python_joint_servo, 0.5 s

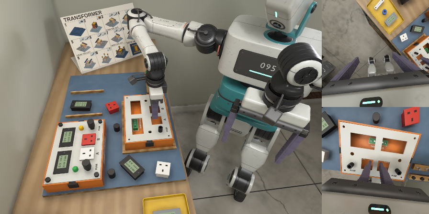R joints 52 92 -53 138 -90 88 102, 282 -347 81, 0 0 -100, -82 -57 0, 29. L joints 119 13 -92 80 -62 99 -111, 440 22 293, 0 0 -100, 0 -100 0, 128. Torso joints 319. Base. Camera 846 -59 771, -63 -29 -72, -45 89 4
right.servo_j([0.906, 1.603, -0.928, 2.412, -1.574, 1.544, 1.779])
right.gripper.move(0.029)
left.servo_j([2.084, 0.224, -1.601, 1.396, -1.090, 1.735, -1.935])
left.gripper.move(0.128)
torso.move(0.319)
base.move(0.000, 0.000, 0.000)

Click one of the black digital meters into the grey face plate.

right.servo_j([1.033, 1.305, -0.818, 2.188, -1.549, 1.844, 1.615])
right.gripper.move(0.110)
